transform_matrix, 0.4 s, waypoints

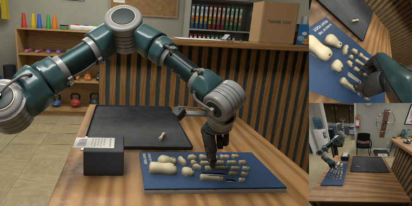R 117 -666 67, -1 -13 -99, 100 -9 0, 9, tips 15 30 125, 15 65 126, 7 43 70, -10 41 61, -22 41 56. Base. Camera -593 -414 413, 96 -12 -26, -11 -99 6
matrix: 0.092 0.996 -0.010 0.117 0.987 -0.093 -0.134 -0.666 -0.134 0.002 -0.991 0.067; gripper: 0.009; thumb: 0.015 0.030 0.125; index: 0.015 0.065 0.126; middle: 0.007 0.043 0.070; ring: -0.010 0.041 0.061; little: -0.022 0.041 0.056
base: 0.000 0.000 0.000

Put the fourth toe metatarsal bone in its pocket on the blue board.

matrix: -0.292 0.956 0.019 0.215 0.952 0.292 -0.090 -0.641 -0.092 -0.009 -0.996 0.084; index: 0.015 0.064 0.125; middle: 0.007 0.043 0.074; ring: -0.010 0.041 0.064; little: -0.022 0.041 0.058
